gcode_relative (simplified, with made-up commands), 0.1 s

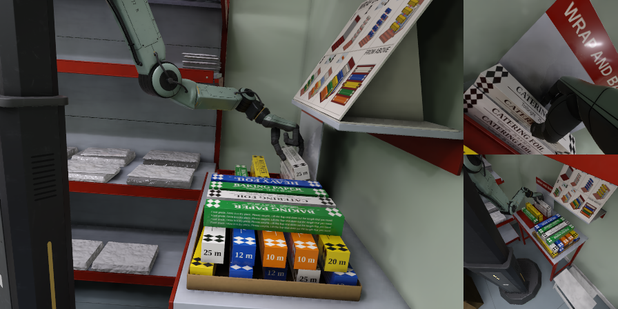R 668 -262 931, 0 -37 -93, 59 -75 30, 24, tips 19 29 148, 20 89 150, 8 54 76, -14 51 67. Base. Camera -382 -790 1210, 77 59 -25, 62 -78 7

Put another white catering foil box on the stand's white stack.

G91 G1 X0.0 Y0.0 Z0.0 A0.0 B0.0 C0.0 S24.3
